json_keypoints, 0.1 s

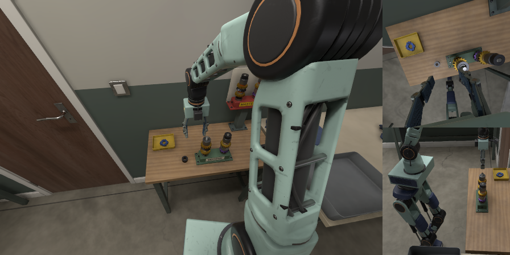R 453 162 242, 1 0 -100, 24 -97 0, 73. Base. Camera -1 142 750, 69 6 -72, 9 -100 0
{"arm": {"points": [452.4, 161.7, 362.0, 442.1, 206.9, 241.9, 464.0, 116.5, 242.0]}, "base": [0.0, 0.0, 0.000]}

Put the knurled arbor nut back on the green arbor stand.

{"arm": {"points": [446.4, 193.6, 317.6, 435.6, 238.8, 197.6, 457.4, 148.4, 197.6]}, "base": [-0.1, -0.1, 0.000]}
